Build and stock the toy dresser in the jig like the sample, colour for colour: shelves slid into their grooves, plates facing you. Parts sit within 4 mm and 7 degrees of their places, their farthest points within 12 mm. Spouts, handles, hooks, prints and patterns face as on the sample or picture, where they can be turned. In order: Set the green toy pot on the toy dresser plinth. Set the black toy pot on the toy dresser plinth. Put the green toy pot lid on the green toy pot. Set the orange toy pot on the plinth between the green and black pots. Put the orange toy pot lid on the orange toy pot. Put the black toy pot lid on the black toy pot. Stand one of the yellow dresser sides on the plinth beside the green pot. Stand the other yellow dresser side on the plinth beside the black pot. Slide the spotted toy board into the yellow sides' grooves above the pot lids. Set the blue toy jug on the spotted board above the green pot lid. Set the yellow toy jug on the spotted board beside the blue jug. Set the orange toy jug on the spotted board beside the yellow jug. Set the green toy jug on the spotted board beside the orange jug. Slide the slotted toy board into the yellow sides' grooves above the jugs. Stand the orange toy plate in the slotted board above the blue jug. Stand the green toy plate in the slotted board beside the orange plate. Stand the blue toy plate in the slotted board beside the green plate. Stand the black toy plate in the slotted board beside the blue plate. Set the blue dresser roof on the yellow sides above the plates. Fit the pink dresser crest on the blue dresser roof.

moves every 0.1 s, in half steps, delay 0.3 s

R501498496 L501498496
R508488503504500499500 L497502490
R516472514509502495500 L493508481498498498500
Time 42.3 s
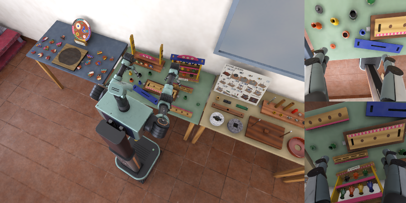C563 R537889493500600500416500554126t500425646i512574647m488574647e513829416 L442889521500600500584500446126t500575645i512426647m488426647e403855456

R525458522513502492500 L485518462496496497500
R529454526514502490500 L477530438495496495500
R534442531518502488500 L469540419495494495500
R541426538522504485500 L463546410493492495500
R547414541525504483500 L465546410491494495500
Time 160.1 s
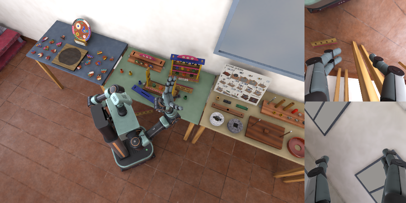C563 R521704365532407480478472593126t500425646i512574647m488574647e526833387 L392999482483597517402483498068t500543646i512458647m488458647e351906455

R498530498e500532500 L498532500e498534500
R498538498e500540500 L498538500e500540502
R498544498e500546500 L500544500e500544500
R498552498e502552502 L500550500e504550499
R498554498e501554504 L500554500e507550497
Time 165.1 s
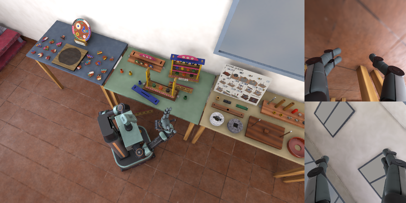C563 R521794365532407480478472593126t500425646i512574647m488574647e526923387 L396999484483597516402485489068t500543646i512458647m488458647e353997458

L568508544501446490500
L568506546501446490500
L564506544501448490500
L568506544501446490500
L566506544501446492500
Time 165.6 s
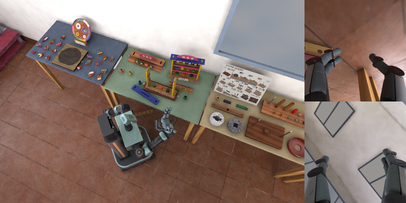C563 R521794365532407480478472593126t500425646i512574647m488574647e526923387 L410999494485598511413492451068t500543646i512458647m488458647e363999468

L568506546501446490500
L564506544501448490500
L566506544501446490500
L564506544501448490500
L564508544499448490500
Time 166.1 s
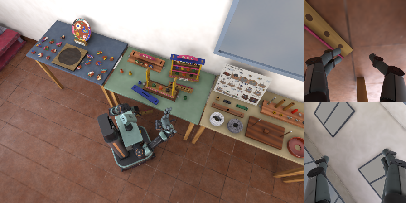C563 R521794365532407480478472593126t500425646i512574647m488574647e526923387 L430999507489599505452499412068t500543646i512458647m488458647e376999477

L563510541499448492500
L555514536499454492500
L546520529499462492500
L528522518501476494500
L513522508500488498500
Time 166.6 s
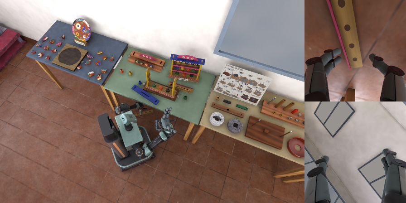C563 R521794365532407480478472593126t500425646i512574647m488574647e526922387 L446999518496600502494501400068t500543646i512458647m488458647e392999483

L504514503
hold
hold
L498506500
L498516498500502498500
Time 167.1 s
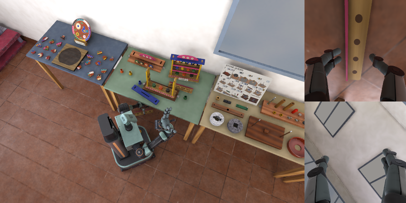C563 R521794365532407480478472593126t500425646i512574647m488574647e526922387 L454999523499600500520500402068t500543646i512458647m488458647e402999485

L498528498
L498534498
L498528500
L500518500
L500508500
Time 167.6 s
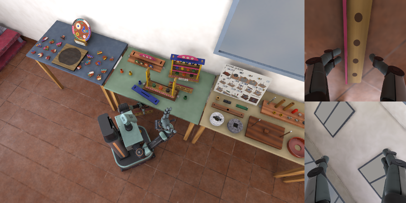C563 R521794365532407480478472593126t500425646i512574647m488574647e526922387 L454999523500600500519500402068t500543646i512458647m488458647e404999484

hold
Lm500499500
hold
hold
L500500498t500495500i500505500m500505500
hold
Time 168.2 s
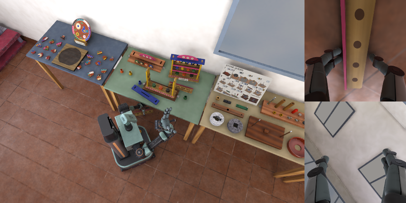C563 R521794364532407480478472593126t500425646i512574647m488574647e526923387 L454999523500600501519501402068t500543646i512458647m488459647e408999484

L500498500
Lt500495500i500505500m500505500
Lt500495500i500505500m500505500
Lt500495500i500505500m500505500
Lt500495500i500505500m500505500
Lt500499500i500501500m500501500
